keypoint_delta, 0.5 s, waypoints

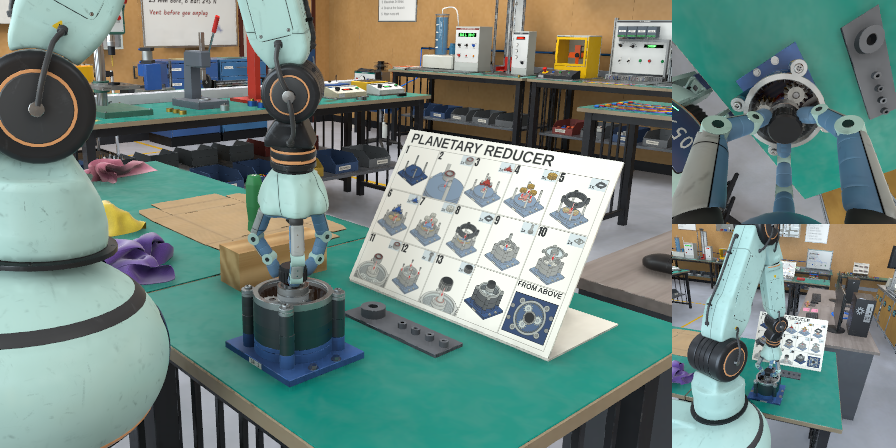R -59 329 919, -3 100 9, 94 6 -34, 32, tips 0 -24 145, 23 12 145, -20 11 143. Base. Camera 452, 0 27 96, 100 0 0

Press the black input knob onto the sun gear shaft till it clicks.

R501494502513500495485499505t500527486i466481478m530482481 B500500500
